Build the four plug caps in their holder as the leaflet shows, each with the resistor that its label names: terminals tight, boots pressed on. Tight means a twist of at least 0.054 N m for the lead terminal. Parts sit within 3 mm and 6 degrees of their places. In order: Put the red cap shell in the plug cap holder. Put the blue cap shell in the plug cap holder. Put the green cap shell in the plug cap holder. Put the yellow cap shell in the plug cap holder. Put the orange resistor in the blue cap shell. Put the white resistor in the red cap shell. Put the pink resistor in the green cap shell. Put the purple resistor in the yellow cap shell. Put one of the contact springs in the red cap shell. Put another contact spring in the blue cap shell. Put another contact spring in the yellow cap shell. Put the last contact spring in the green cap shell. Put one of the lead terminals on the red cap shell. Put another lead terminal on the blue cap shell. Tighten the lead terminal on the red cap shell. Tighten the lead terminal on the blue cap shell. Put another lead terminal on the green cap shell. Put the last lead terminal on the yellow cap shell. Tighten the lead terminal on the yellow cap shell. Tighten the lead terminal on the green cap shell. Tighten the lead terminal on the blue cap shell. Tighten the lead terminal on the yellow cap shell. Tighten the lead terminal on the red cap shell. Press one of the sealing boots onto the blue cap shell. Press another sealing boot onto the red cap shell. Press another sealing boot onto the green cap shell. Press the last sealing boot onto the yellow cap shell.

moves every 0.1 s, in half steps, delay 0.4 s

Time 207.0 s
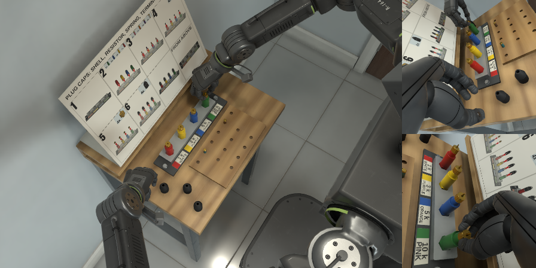C567 R500776397502600500403502476006t509531604i520549605m505551605r492533550l483533546e586703428 L465761324500600500479500402021t513477605i520443606m505444606r492466555l482468550e483690237

R501498501500466500500
R501496501501448499500t512514495r500501499l500501499
R501496501500460500500
hold
hold
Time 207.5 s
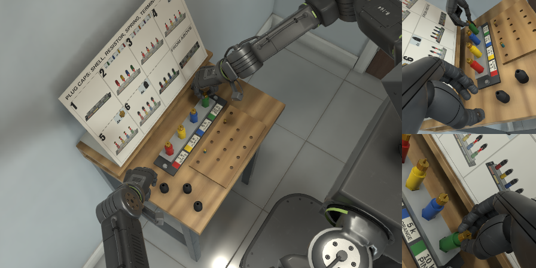C567 R500776397500600500400500509005t507532603i520547604m505551605r491534548l482534544e588709426 L465761324500600500479500402021t513477605i520443606m505444606r492466555l482468550e483690237

hold
Rt511515495i498494498m499491496r500501500
hold
hold
Rt505508498i499497499m500496498
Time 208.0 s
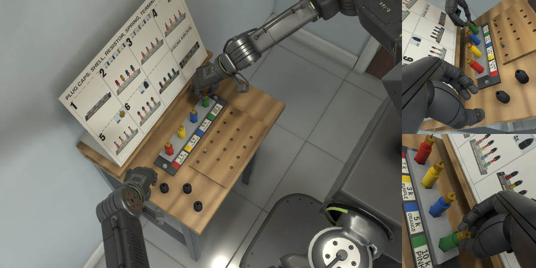C567 R500776397500600500400500491006t509531604i520549605m505551605r492535547l482535543e588706427 L465761324500600500479500402021t513477605i520443606m505444606r492466555l482468550e483690237

Rt497500500i501500500m501500500r500499500
Rt496499499i500501500m501501500
Rt497499499i500502500m500501500
Rt499498499i500503500m500502499
Rt499498500i500503500m500502500
Rt501492500i500507500m500506500r500500503l500500502
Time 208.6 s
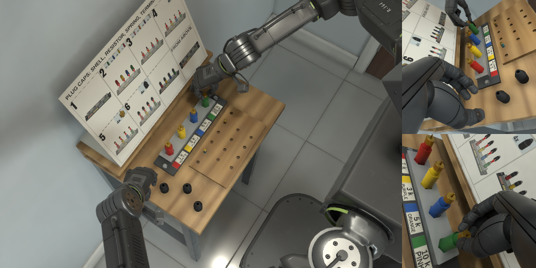C567 R499776397500600500400500491009t511529605i521549605m505552605r492535547l482535543e588706427 L465761324500600500479500402021t513477605i520443606m505444606r492466555l482468550e483690237

Rt502493500i499505500m500504500r500499503l500499502
Rm500502500r500499506l500498505
Rt502498500l500499503
R503492500i500501500l500500503
R503478500r500500502l500500502
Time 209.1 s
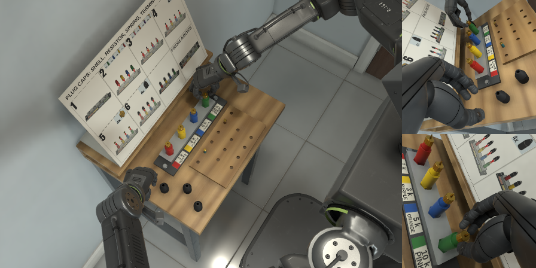C567 R499776397500600500400500491021t510523604i520556605m505558605r492534549l482534544e588706427 L465761324500600500479500402021t513477605i520443606m505444606r492466555l482468550e483690237

R501462499500498500500l501500502
R499452496500494500500
R493454487500480500500
R486470477500462500500r500500501
R478486466500442500500
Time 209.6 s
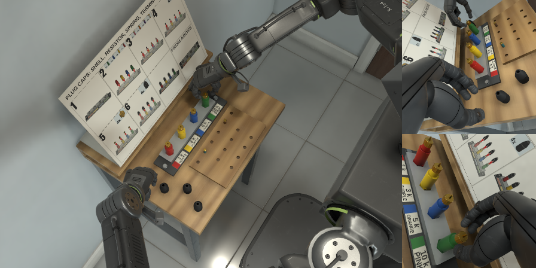C567 R499773397500600500400500491024t512521604i520558605m505558605r492533555l482533549e588705428 L465761324500600500479500402021t513477605i520443606m505444606r492466555l482468550e483690237

R472496457500428500500
R469500454500422500500
R469504454500424500500
R476516462499438501500
R485534473499458501500
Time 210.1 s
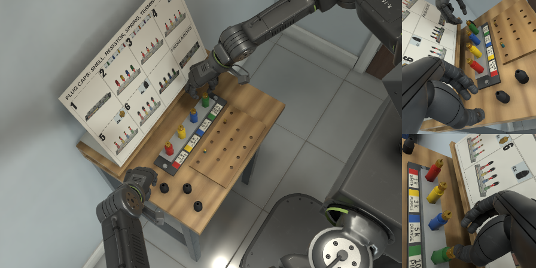C567 R496768392501600500407501463024t512521604i520558605m505558605r492533556l482533549e583700427 L465761324500600500479500402021t513477605i520443606m505444606r492466555l482468550e483690237

R493542484499476501500e476532476
R500538494e487522484
R501526499
hold
hold
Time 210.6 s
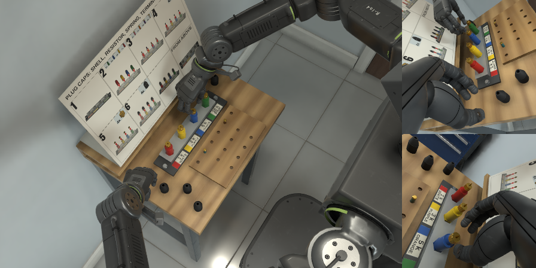C567 R491772385501600500430501429024t512521604i520558605m505558605r492533556l482533549e574705421 L465761324500600500479500402021t513477605i520443606m505444606r492466555l482468550e483690237

hold
hold
Rt500501500i500498500m500498500
Rt500504500i500496500m500495500
hold
Ri500496500m500495500
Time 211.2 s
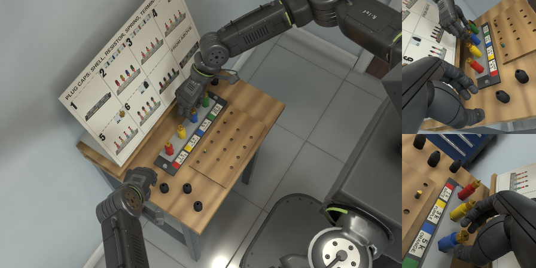C567 R491776385500600500431500428024t512521604i520558605m505558605r492533556l482533549e573707420 L465761324500600500479500402021t513477605i520443606m505444606r492466555l482468550e483690237

Rt500503500i500496500m500495500
Ri500496500m500495500
Rt500503500i500496500
Rt500503500i500496500
R503500500501506501500t500501500i499500500
R504500501501534501500t501506498i499498499m500497498r500501499
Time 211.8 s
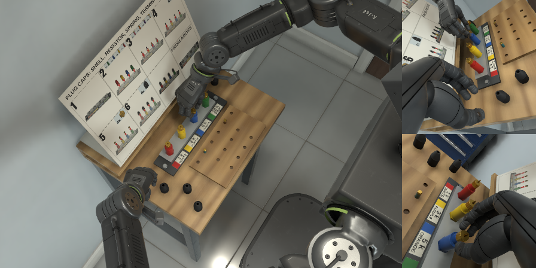C567 R491776385500600500431500428013t512525604i520552605m505550605r492533556l482533549e573707420 L465761324500600500479500402021t513477605i520443606m505444606r492466555l482468550e483690237

R506500500501566501500t501510497i499496498m500495497r500500497l500500498
R506500497499592501500t501511496i499495498m500494497e525506512
R507500496499610501500t502512496i499494498e534548500
R503500497497622503500t503513496m499493497r500500498l500500498
R501498501500634506500t505513496m499491497r500500498
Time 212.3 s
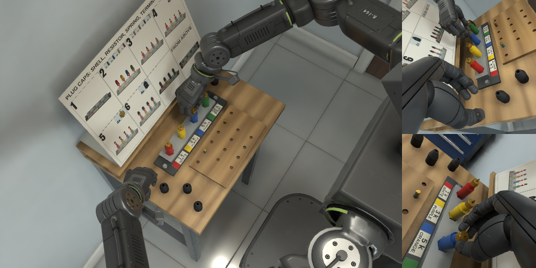C567 R491776385500600501424501436009t512527604i520550605m505548605r492534555l482533549e574704422 L465761324500600500479500402021t513477605i520443606m505444606r492466555l482468550e483690237

R500496503500632506500m499491496r500500498l500500498
R500496503501594504500t507511496i499494498r500500498l500501498
R500496500501548504500
R503498500501498501500t509511496r500500498l500501498
R503498500501470501500t508512496i498491496m500495498r500501498e504484513
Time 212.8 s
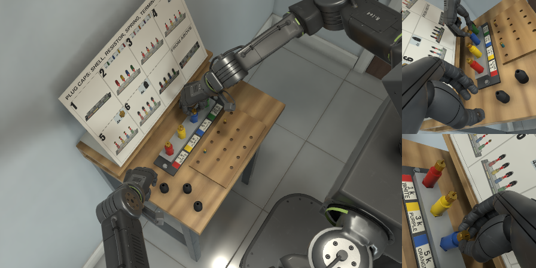C567 R491776385501600500401501512006t509530603i520548605m505548605r492533551l482533546e578716419 L465761324500600500479500402021t513477605i520443606m505444606r492466555l482468550e483690237

R504498501500470500500
Ri497489496m500498500l500501499
hold
Rr499501499
hold
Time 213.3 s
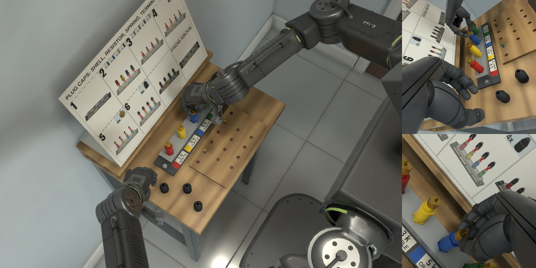C567 R491776385499600500405499530003t511530603i521550605m505543603r492534548l482535544e578718418 L465761324500600500479500402021t513477605i520443606m505444606r492466555l482468550e483690237

hold
Rt503506498i499494498
Rt500499500i500501500m500501500r501499500
hold
Rt500498500i500502500m500502500
Rt500498500i500502500m500503500
Rt500497500i500503500m500504500
